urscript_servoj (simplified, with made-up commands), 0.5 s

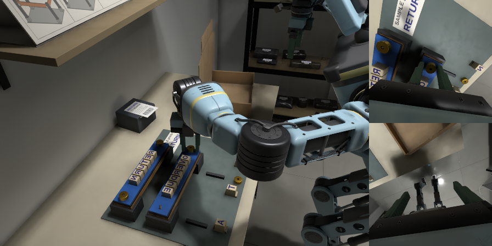R joints 151 34 -81 120 -56 99 -89, 348 -111 275, 0 0 -100, 0 -100 0, 110. L joints 133 58 -101 97 95 -87 150, 535 355 87, 0 0 -100, -92 -38 0, 33. Torso joints 341. Base. Camera 174 972 694, 43 -69 -58, -87 -49 -4
right: servoj([2.6370, 0.5903, -1.4118, 2.0951, -0.9714, 1.7205, -1.5553])
right: rq_move(0)
left: servoj([2.3166, 1.0169, -1.7682, 1.6899, 1.6659, -1.5229, 2.6224])
left: rq_move(177)
set_torso([0.341])
set_base([0.000, 0.000, 0.0000])

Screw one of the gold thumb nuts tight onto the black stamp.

right: servoj([2.6426, 0.5904, -1.4119, 2.0929, -0.9675, 1.7215, -1.5562])
left: servoj([2.3225, 1.0160, -1.7678, 1.6891, 1.6681, -1.5284, 2.7097])
left: rq_move(226)
set_torso([0.340])
